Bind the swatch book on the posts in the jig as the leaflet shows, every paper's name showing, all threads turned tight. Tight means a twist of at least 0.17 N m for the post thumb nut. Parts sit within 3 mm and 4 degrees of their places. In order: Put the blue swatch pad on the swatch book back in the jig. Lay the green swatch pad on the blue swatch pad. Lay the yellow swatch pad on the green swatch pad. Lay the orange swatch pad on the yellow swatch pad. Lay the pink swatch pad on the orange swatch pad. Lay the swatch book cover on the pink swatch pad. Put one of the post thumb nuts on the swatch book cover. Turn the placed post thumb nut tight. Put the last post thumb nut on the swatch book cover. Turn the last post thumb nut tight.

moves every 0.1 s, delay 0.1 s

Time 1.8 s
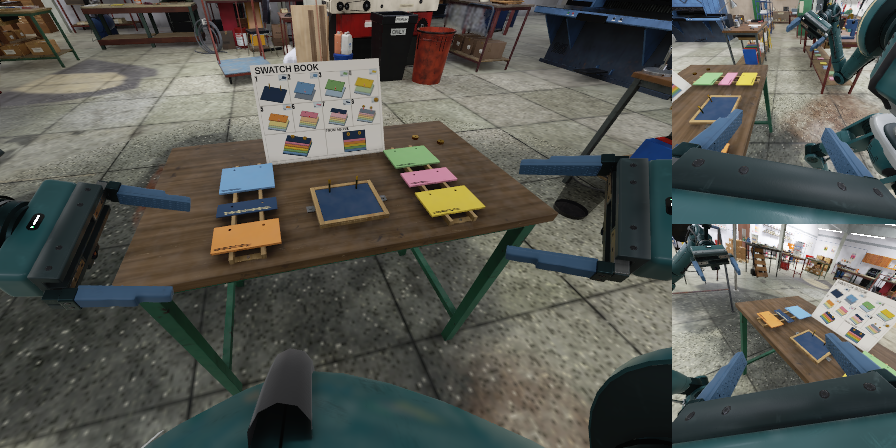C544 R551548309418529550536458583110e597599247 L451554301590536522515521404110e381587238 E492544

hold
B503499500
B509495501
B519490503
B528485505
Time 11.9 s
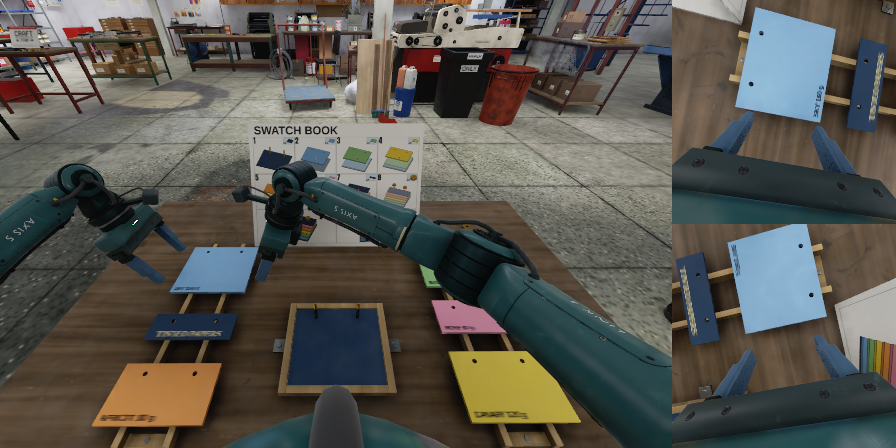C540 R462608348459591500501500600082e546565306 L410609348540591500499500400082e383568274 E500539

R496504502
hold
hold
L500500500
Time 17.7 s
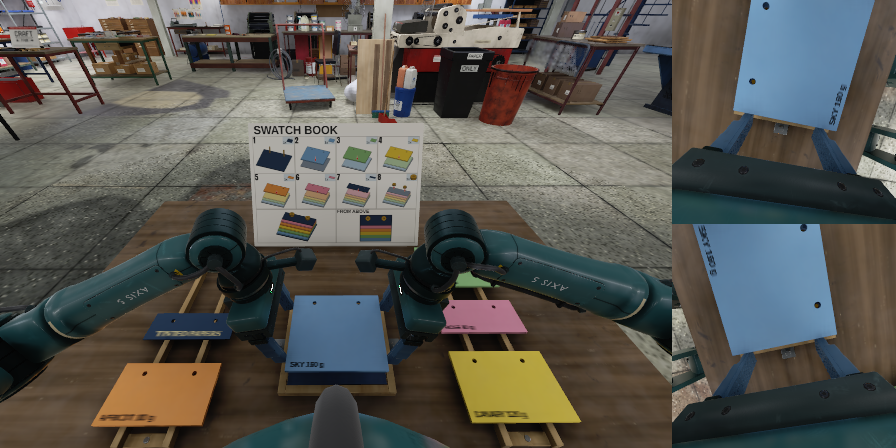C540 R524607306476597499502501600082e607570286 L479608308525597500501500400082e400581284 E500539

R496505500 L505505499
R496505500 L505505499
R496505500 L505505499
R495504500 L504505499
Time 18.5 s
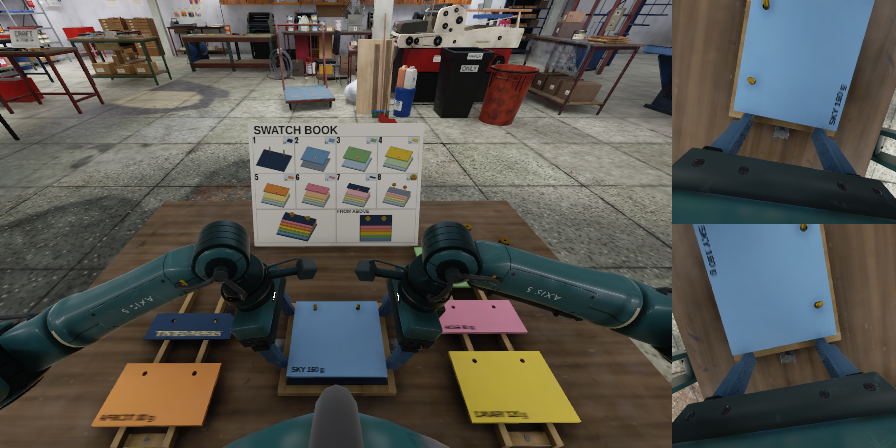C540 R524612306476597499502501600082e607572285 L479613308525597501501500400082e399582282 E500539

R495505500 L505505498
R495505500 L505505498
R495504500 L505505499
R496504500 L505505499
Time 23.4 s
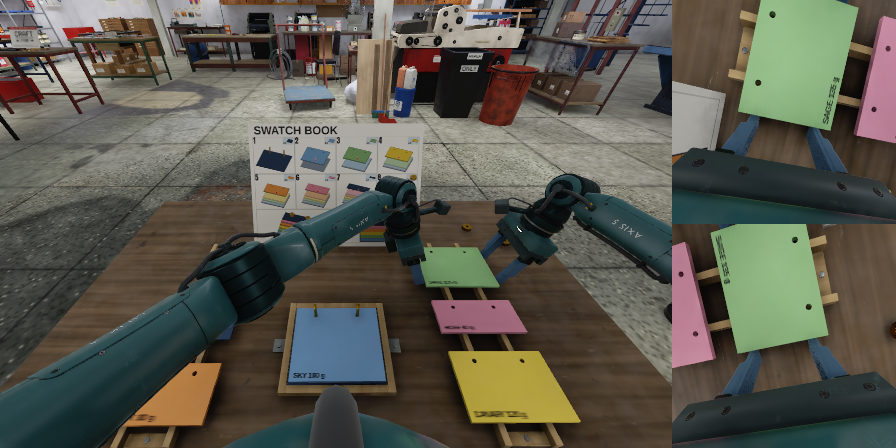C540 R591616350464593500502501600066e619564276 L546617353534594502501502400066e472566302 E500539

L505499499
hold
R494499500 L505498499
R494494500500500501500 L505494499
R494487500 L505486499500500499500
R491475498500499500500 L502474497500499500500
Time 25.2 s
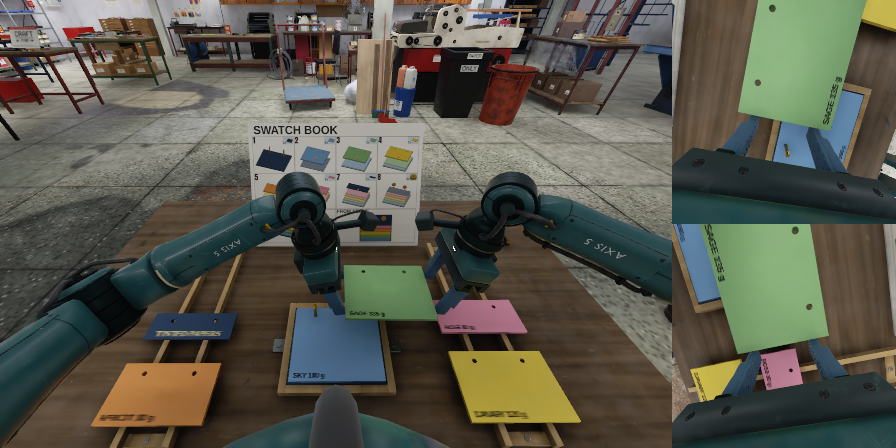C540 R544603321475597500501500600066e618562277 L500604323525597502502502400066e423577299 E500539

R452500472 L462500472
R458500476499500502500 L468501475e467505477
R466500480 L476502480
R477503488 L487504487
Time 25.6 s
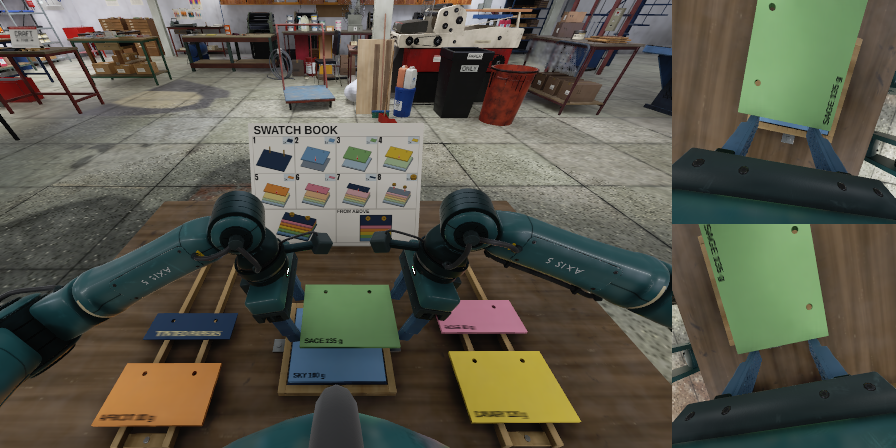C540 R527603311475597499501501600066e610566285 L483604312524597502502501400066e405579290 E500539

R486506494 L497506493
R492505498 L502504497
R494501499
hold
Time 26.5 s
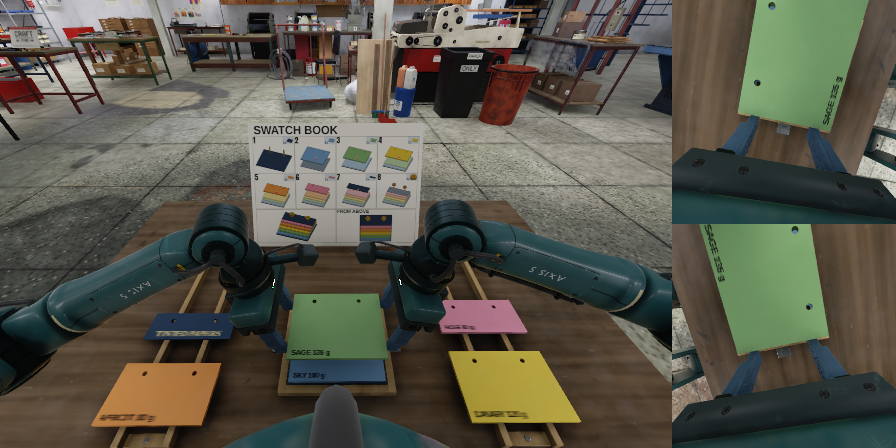C540 R524606308476597498501502600066e606568287 L480607309524597501502501400066e400579286 E500539

R495504500 L505505499
R495505499 L505505499
R495505499 L505505499
R495505499 L505504499
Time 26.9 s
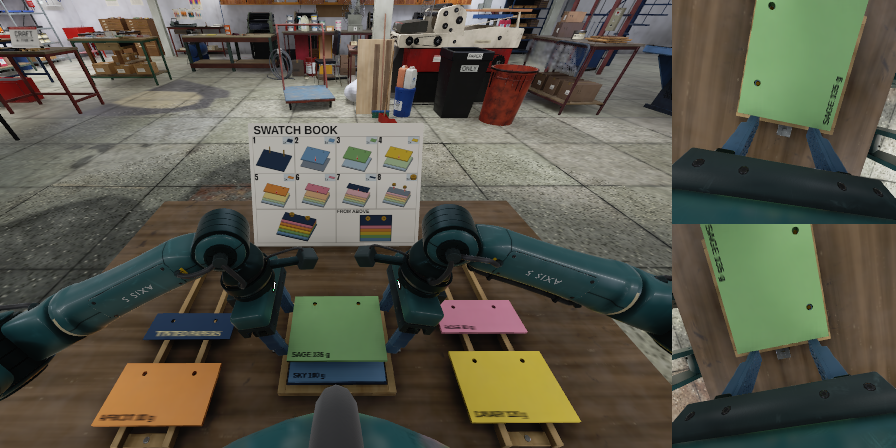C540 R524608308476597498501502600066e606569287 L480609309524597500501500400066e400580285 E500539

R495505499 L505504499
R495505500 L505505499
R494504500 L505505499
R494504500 L505504499
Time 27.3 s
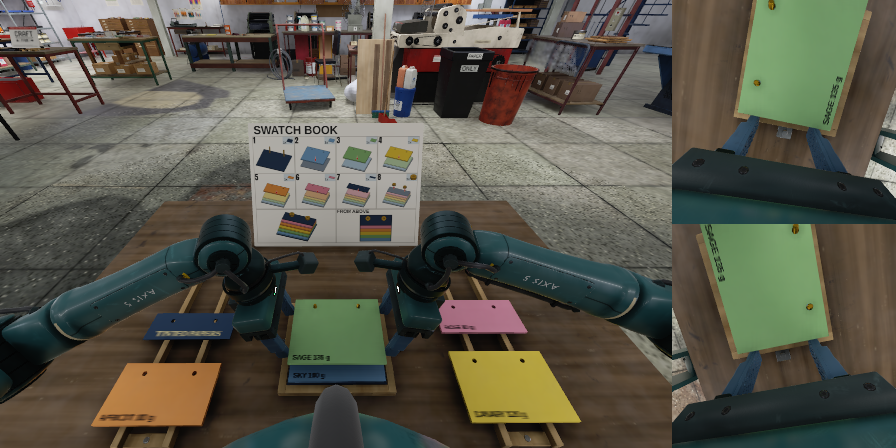C540 R524610308476597498501502600066e607570286 L480611309524597500501500400066e400581284 E500539

R495505499 L505504499
R495505499 L505505499
R495505500 L505505499
R495505500500500502500 L505504499
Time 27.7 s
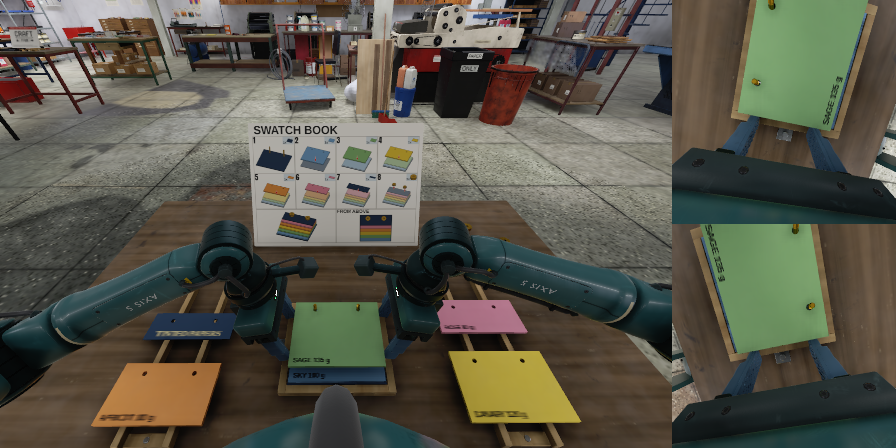C540 R524612308476597498501502600066e607571286 L479614309524597500501500400066e399582283 E500539

R495505499 L505504499
R495504499 L505505499
R495504499 L505505500
R500500500500500500500 L500500500500500500500
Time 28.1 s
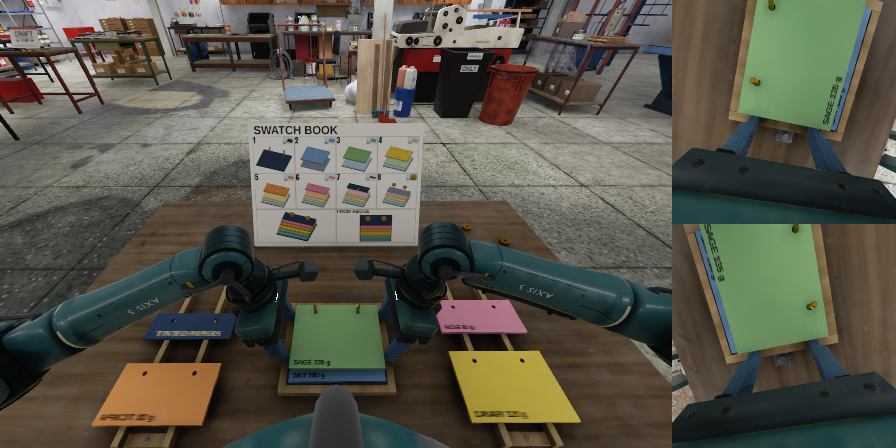C540 R524615309476597498501502600066e607572285 L480615309525597501501500400066e399582282 E500539

hold
hold
hold
R499499500
hold
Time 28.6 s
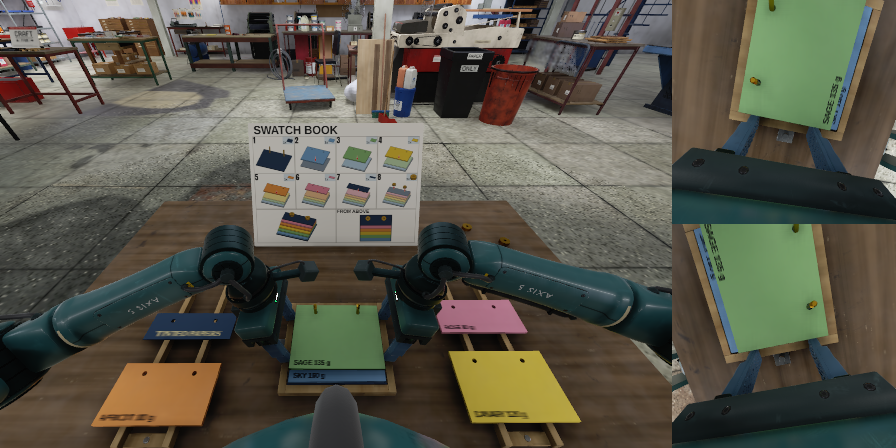C540 R524614308476597498501502600066e607572285 L479615309524597500501500400066e399582282 E500539

R500499500
R502499500 L498500500
R505499500 L495499500
R507496500 L493494499
R508490500 L492488499500500500536
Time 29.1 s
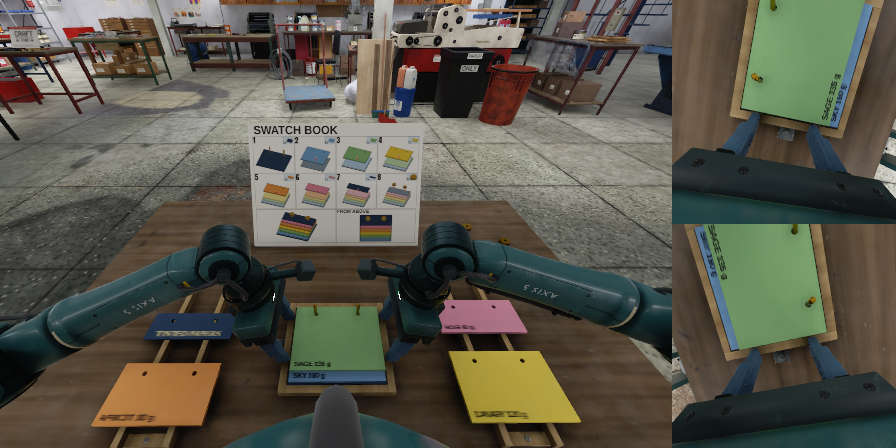C540 R525614308476597498501502600066e608572285 L478615309525597500501500400066e398582282 E500539

R510480499500500501500 L489479498500500499500
R514473498500500502540 L484472496500500497500
R525477491500500507540 L473478489500500493500
R536486484500500512539 L463488481500501488500
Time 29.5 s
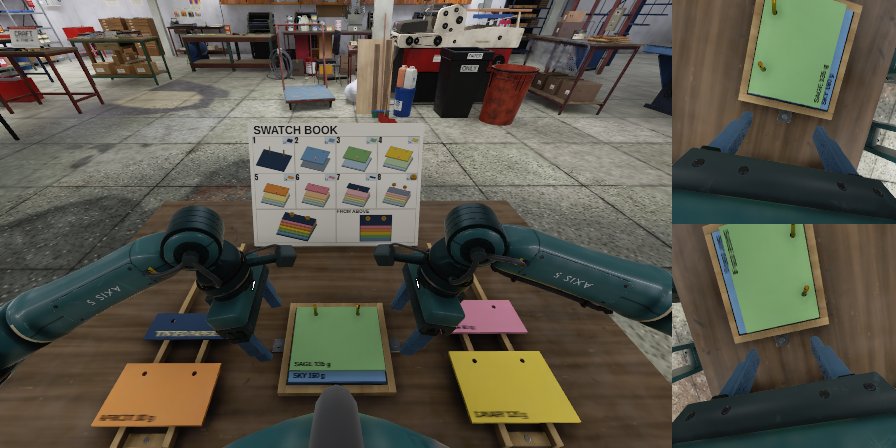C540 R531605307473596498501502600076e612567282 L472605308528596501501500400089e393578280 E500539

R541493479500500515500 L460494476499501485500
R542496478500500517500 L460496475499501485500
R542498479500500516500 L461496476499501485500
R540498480500500515500 L463496476499501486500
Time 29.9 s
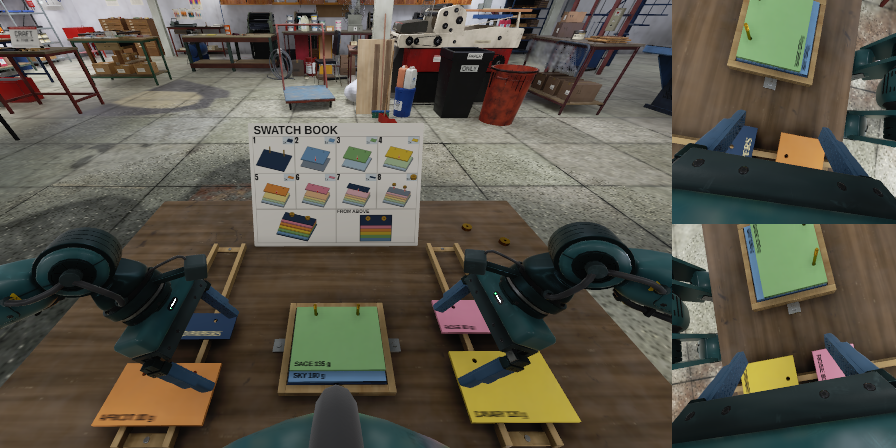C540 R549602298452587499501501600110e631557255 L454602298549587500500499400102e372564254 E500539

R539499481500500514500 L465498478500501487500
R539502482500500513500 L465501481500501487500e502431467
R531509486500500509500 L471507486500500491500
R521515490500500505500 L479513490500500495500
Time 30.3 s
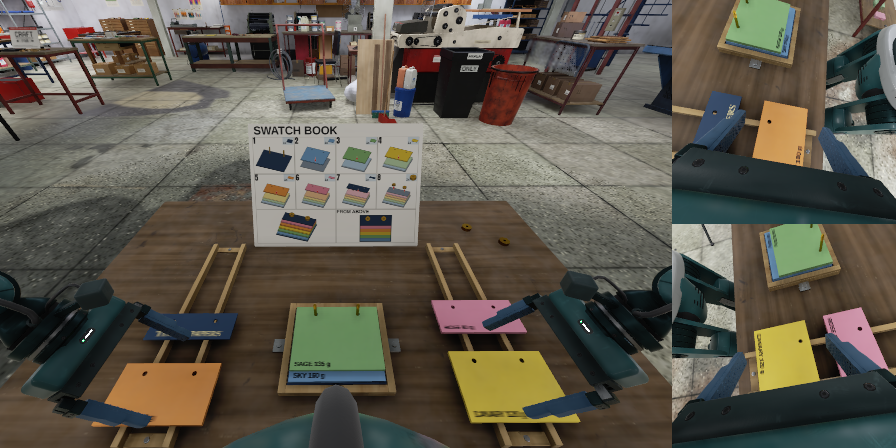C540 R566602291435576501501500600110e635535231 L438602289564577500500500400102e367530233 E500539

R513515494 L488514493500501497500
R507510496500499501500 L494510496
R503505498 L498506498
hold
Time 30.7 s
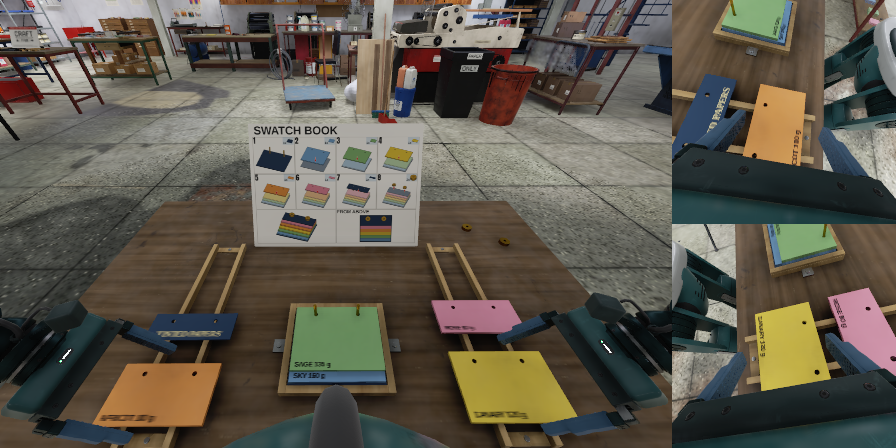C540 R571607288432574500501500600110e635532228 L433608286567575500499500400102e368526231 E500539

R500501500
hold
hold
R498503501
R497507503500501500500
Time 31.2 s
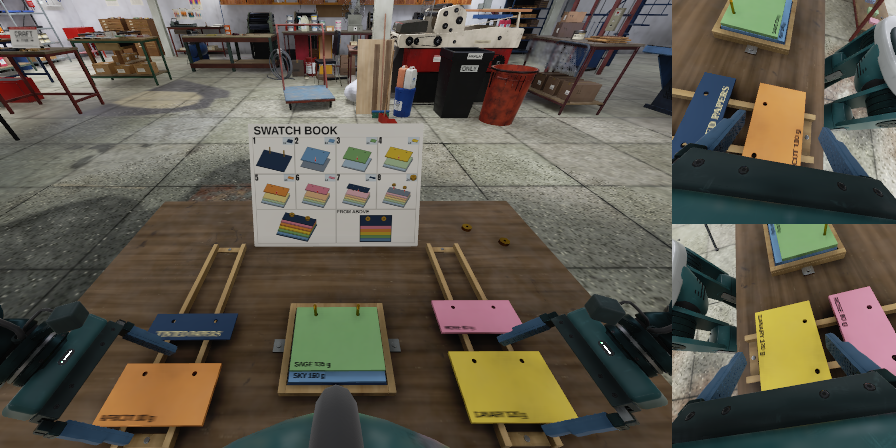C540 R571608288433574500500500600110e635532228 L433608286566575500499500400102e367527231 E500539

R497511503
R497512502
R498511501 L499500500
R500508501
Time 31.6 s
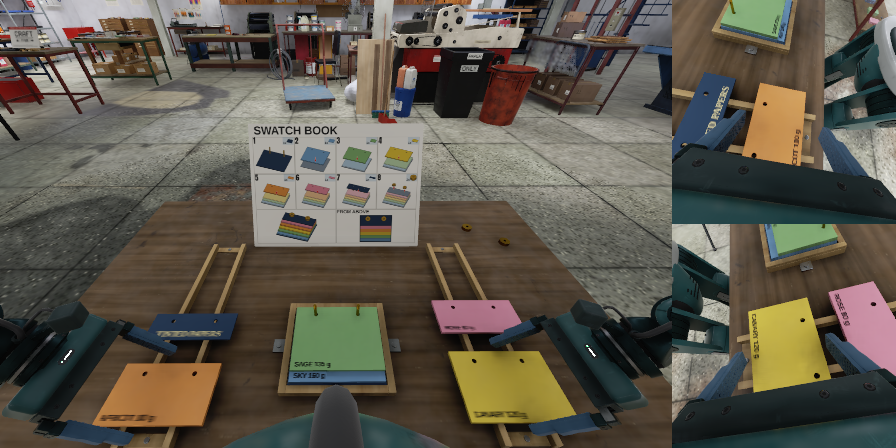C540 R569612289432574501501500600110e636535230 L433608286566575500499500400102e367527231 E500539

R500504500500500499500
hold
hold
R500499500500500500478
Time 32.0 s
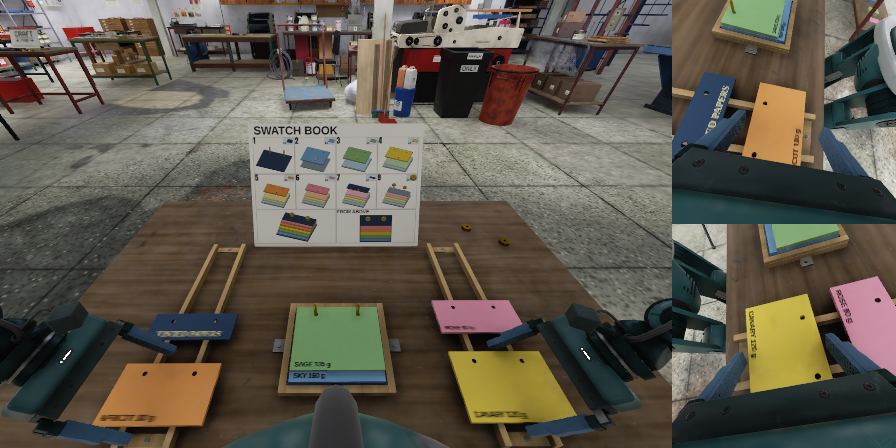C540 R569614289433574501501500600110e636536231 L433608286566575500499500400102e367527231 E500539

hold
hold
hold
hold
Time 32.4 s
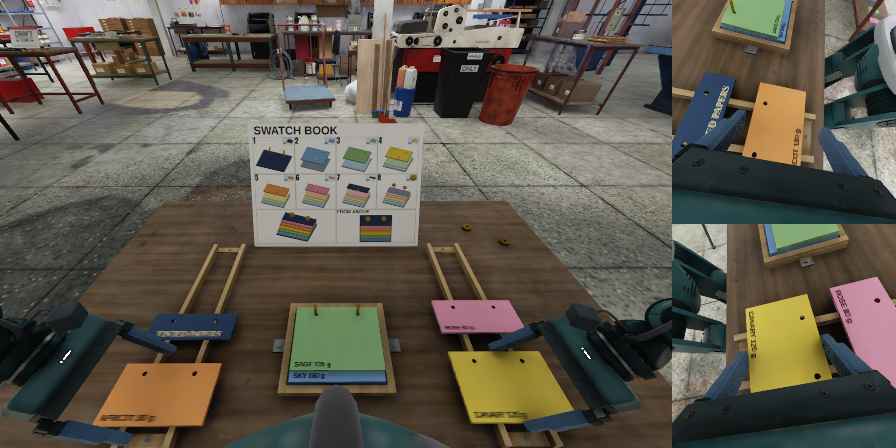C540 R569614289433574501501500600099e636536231 L433608286566575500499500400102e367527231 E500539

hold
R500495500
R499489501
R497480502
R492473503
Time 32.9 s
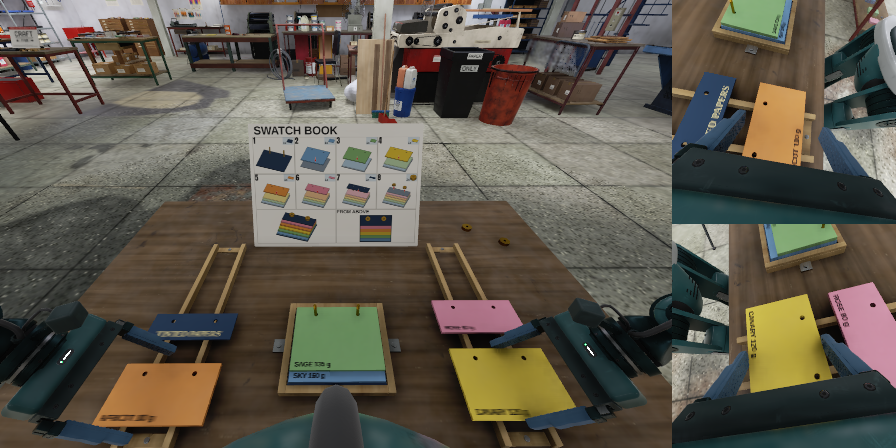C540 R569611289433574501501500600099e636535230 L433608286566575500499500400102e367527231 E500539

R478474507499500501500
R464481512
R455490514
R453496515
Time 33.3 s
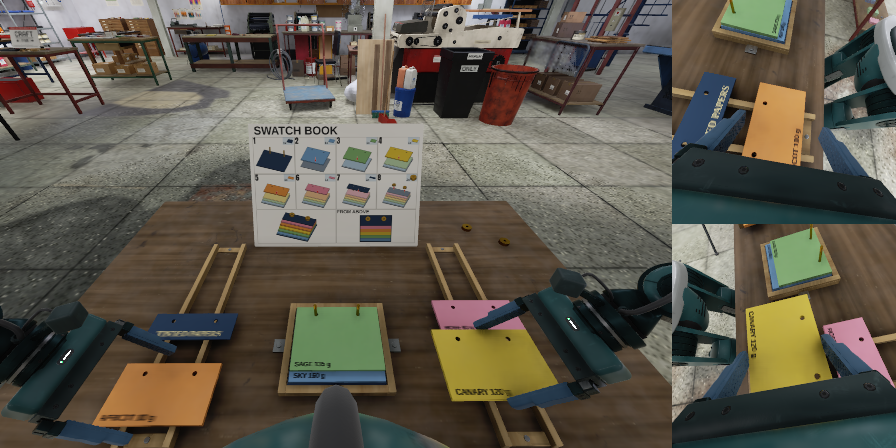C540 R557601293433574500501501600099e636538233 L433608286566575500499500400102e367527231 E500539

R453499516
R453500515e487538543
R452500515
R453499515 L500500500
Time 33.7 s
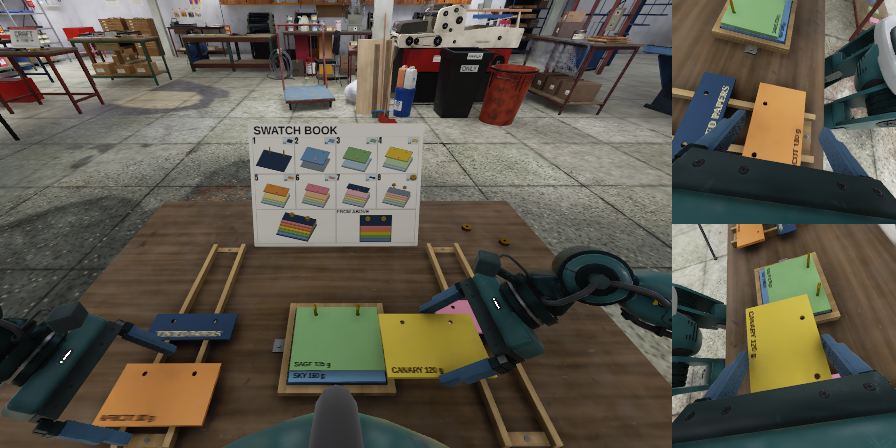C540 R536601300432574500501502600099e632556250 L433608286566575500499500400102e367527231 E500539

R453499514
R454500514
R456500513
R460500513
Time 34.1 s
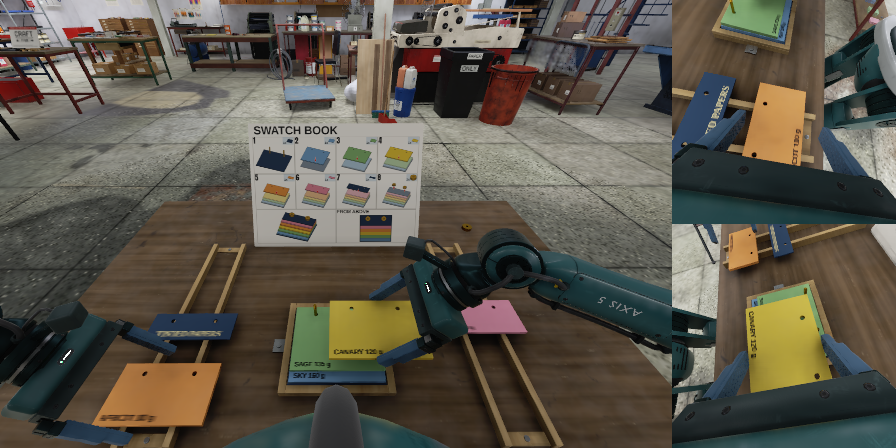C540 R516601306432574499501502600099e621569270 L433608286566575500499500400102e367527231 E500539

R467500511501500499500
R475501508
R486504504
R494506501
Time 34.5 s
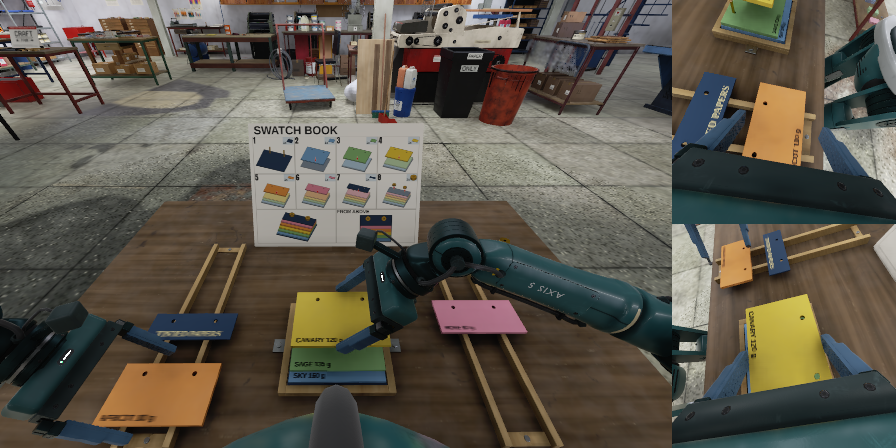C540 R503601311433574500501501600099e608574283 L433608286566575500499500400102e368527231 E500539

R499504500
hold
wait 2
R500500500
R500501500
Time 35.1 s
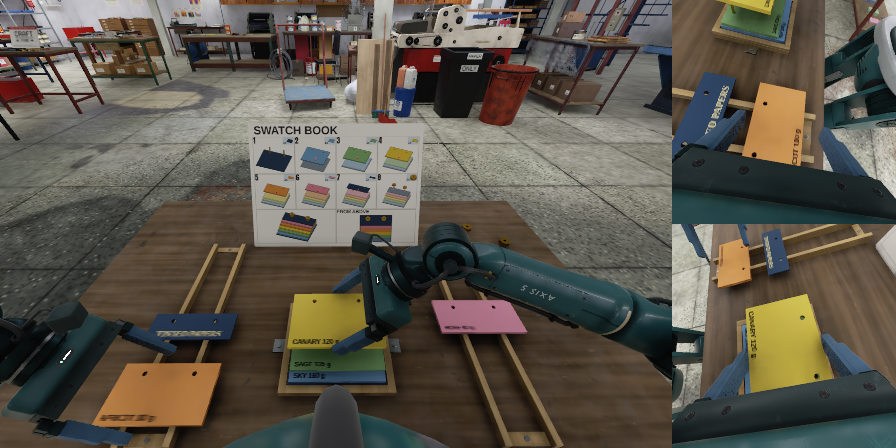C540 R502603311433574500501501600099e607576283 L433608286566575500499500400102e367527231 E500539

R500503500501501500500
R500504500
R500505500
R500505500
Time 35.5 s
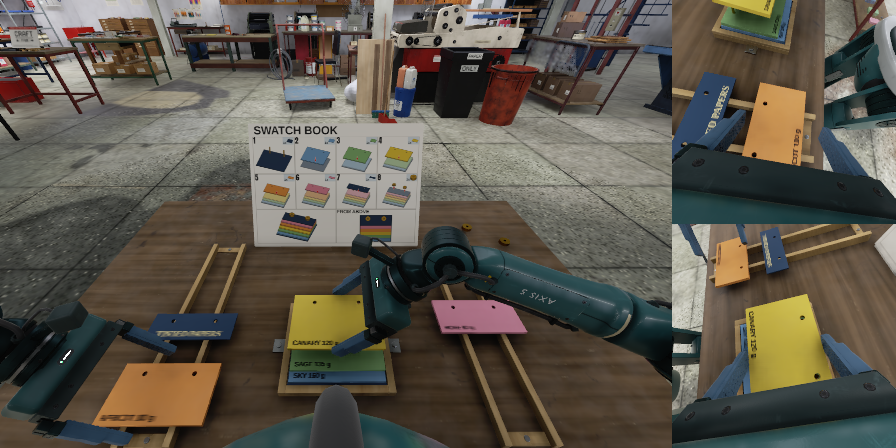C540 R502604311433574501502500600099e607576282 L433608286566575500499500400102e367527231 E500539

R500505500
R500505500
R500505500
R500505500
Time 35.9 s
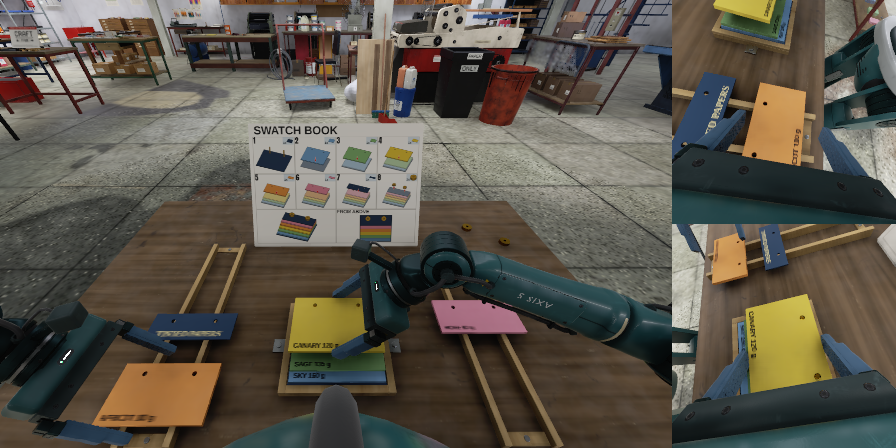C540 R502607311433574501502501600099e607577282 L433608286566575500499500400102e367527231 E500539

R500505500
R500505500
R500505499
R500504499
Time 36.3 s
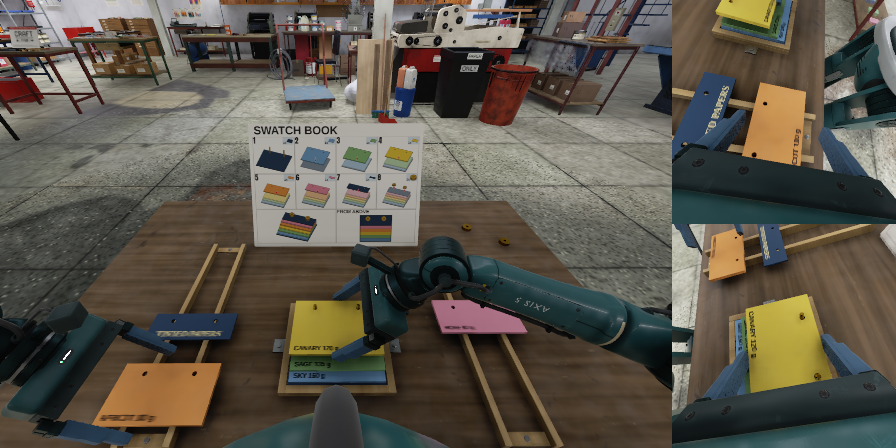C540 R502609311433574501502500600099e607578281 L433608286566575500499500400102e367527231 E500539

R500504500
R501505500
R500505500
R500505500e501499500
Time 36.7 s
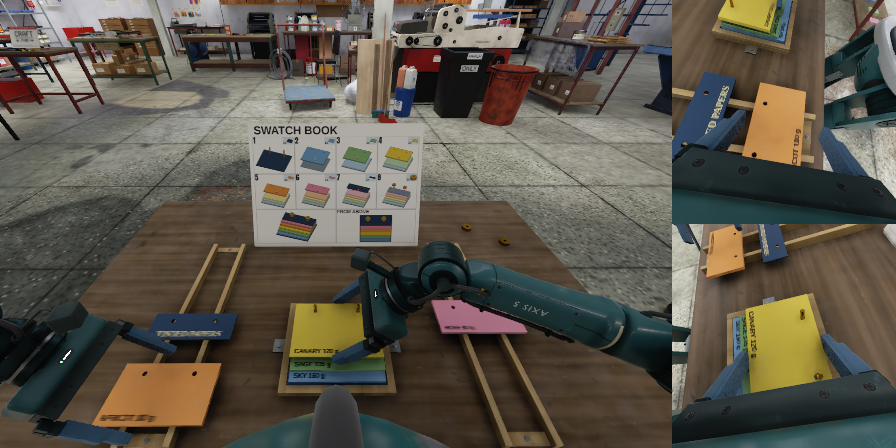C540 R502611311433574501502500600099e607579281 L433608286566575500499500400102e368527231 E500539

R500505500
R500500500
hold
hold
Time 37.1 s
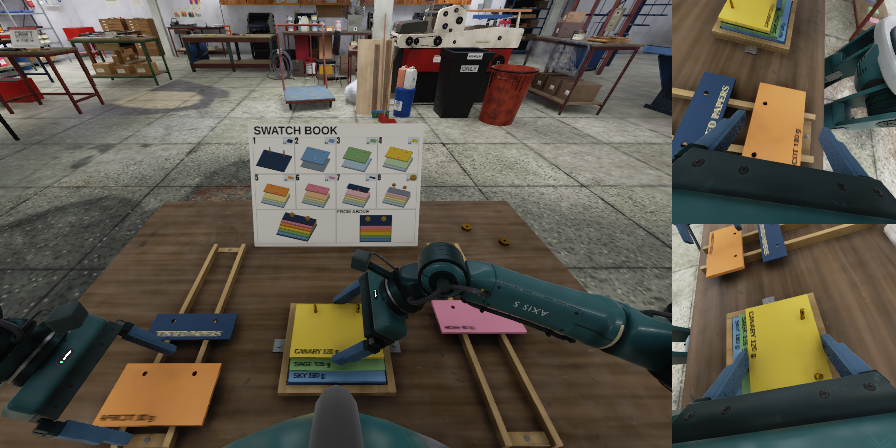C540 R502611311433574501502501600099e607578281 L433608286566575500499500400102e367527231 E500539

hold
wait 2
R500500500500500500511 L500501501
L499503501500499500500
L498506502500498501500
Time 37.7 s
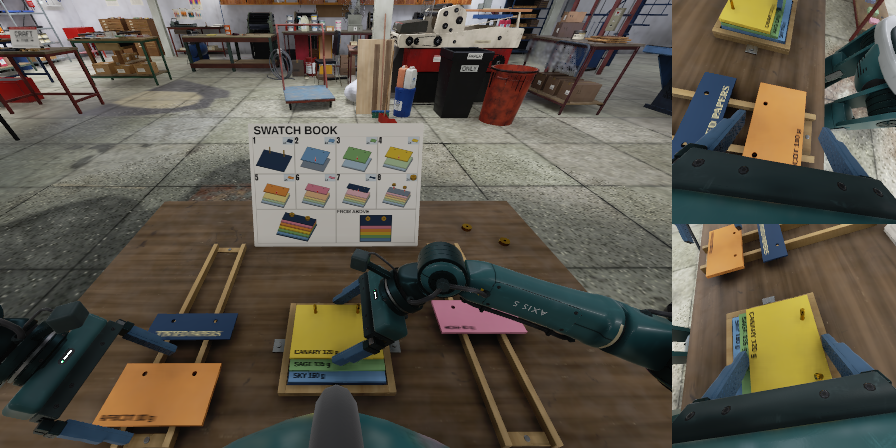C540 R502611311433574501502501600105e607578281 L433608286566575500499500400102e367527231 E500539

R500499500 L498508503501498502500
R500493500 L498509504
R501486501 L498509503
R506480501 L499508501500499500500
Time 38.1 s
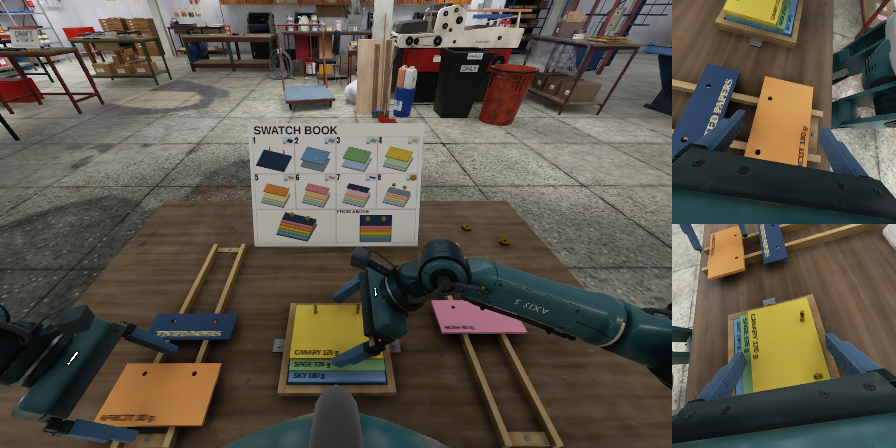C540 R502609311433574501502501600110e607578281 L432612288565576502502501400102e367528232 E500539

R511476500 L500507500
R512481500 L500505500
R509489500 L500503500
R504495500
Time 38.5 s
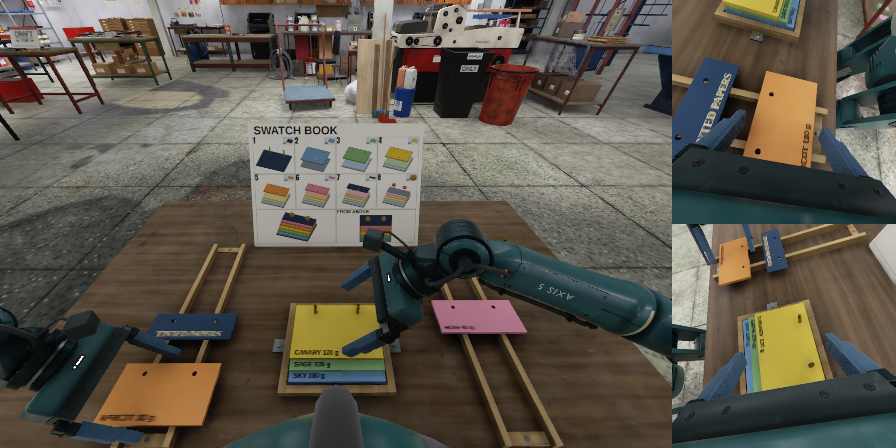C540 R506601311433574501502501600110e610573281 L432614288565576502502501400102e367530233 E500539

hold
hold
L500500500500500500470
hold
hold
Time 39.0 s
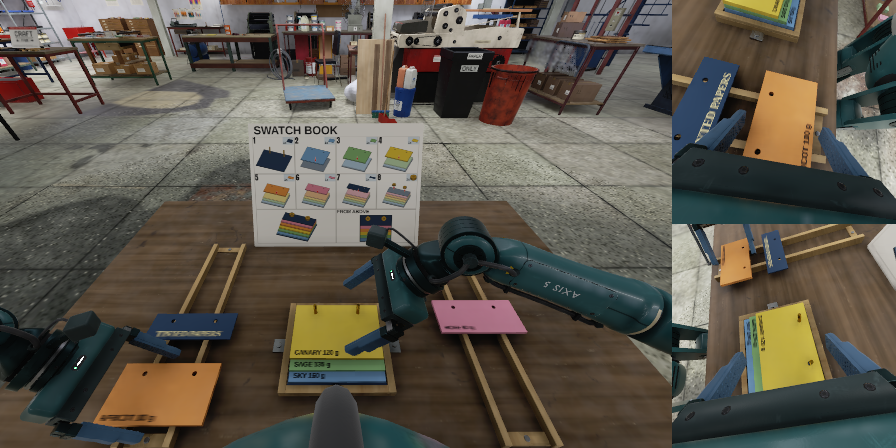C540 R507600311433574501502501600110e611573281 L432614288565576502502501400098e367530233 E500539

hold
hold
hold
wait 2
R505497501500500501476 L500495500
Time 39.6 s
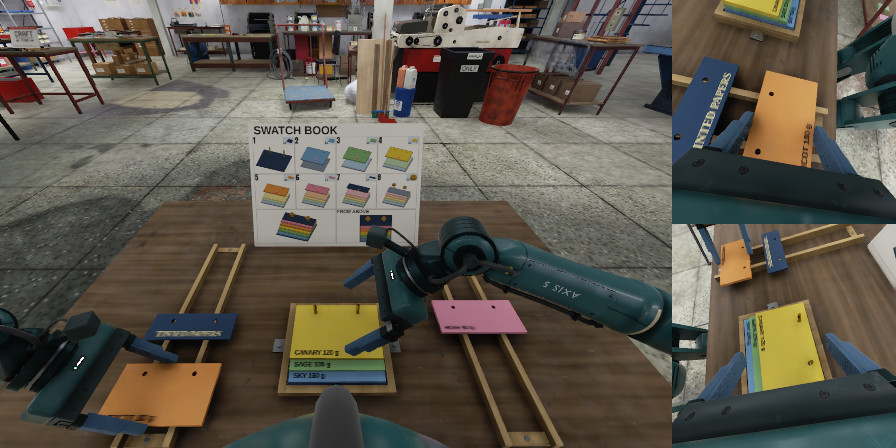C540 R507600311433574501502501600110e611573281 L432615288565576502502501400083e367530233 E500539

R512494501 L501489500
R524491502500500502500 L504479502500501500500
R534491504 L510471504500501499500
R544497505500499502500 L523474508
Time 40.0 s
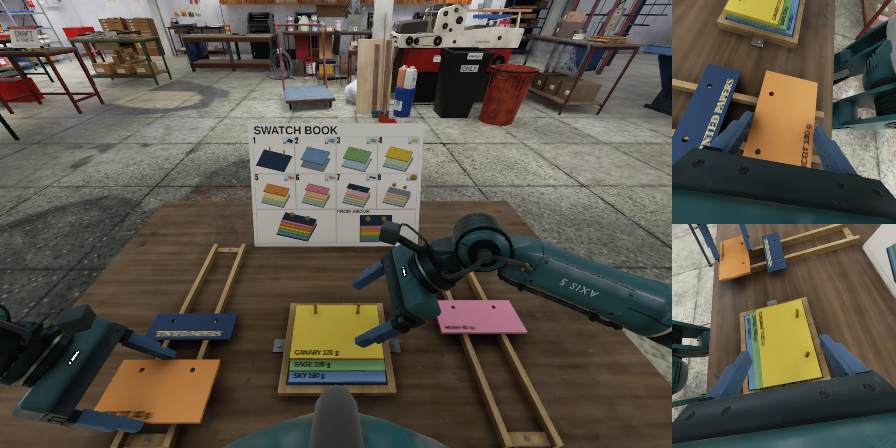C540 R513597311432573501502500600090e615570277 L433609288565576502502501400083e367528232 E500539

R551503506 L536482513
R553505507499500502500 L543491517
R552506507 L545497518
R553506506500499501500 L546499519
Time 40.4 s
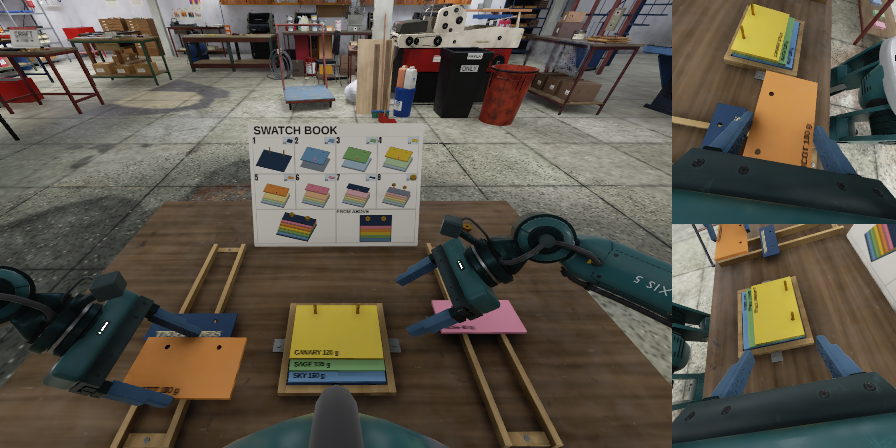C540 R534597314430571501501501600086e627564262 L447601293566575501501501400083e366538237 E500539

R553506506500499502500 L547499520
R551509506 L547499519500499500500
R546512505500500501500 L547500518
R536515504 L547500518
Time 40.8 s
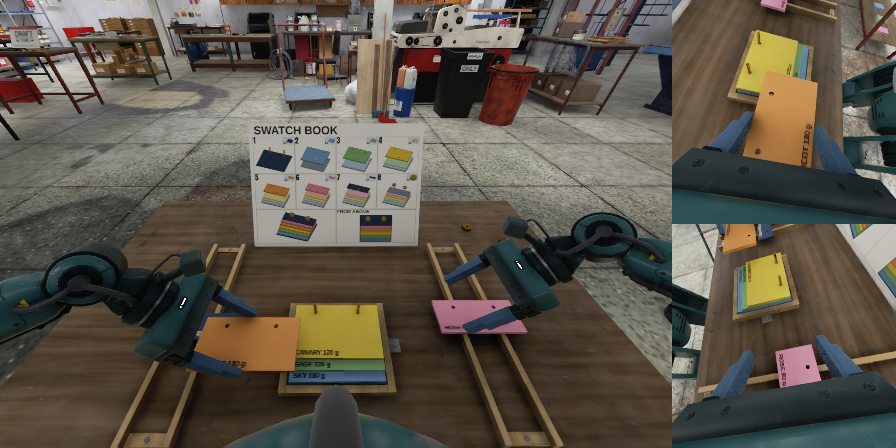C540 R557600316428569500501500600086e632557251 L468601301566575501501500400083e374568254 E500539

R526518503 L547499518
R515515501 L544499517
R508510500 L541499516
R503505500 L534500513
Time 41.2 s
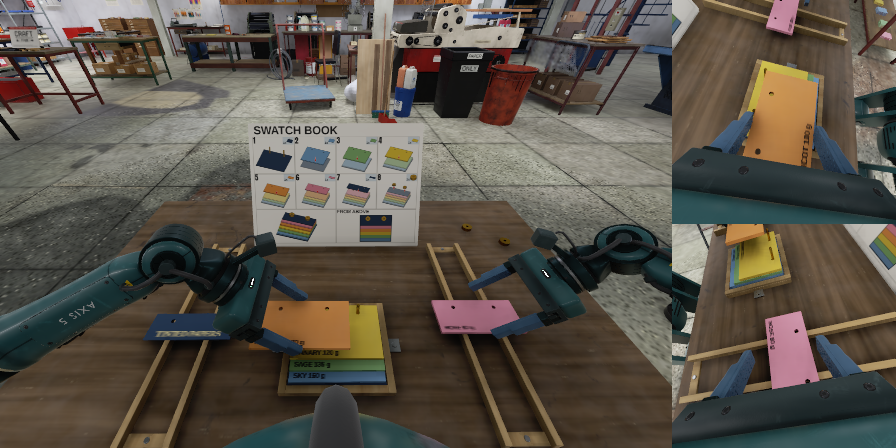C540 R569607317427569500501500600086e633556248 L489601309566575500501500400083e390581273 E500539

L526501509500500499500
R500501500 L515504505
R500500500 L506506503
hold
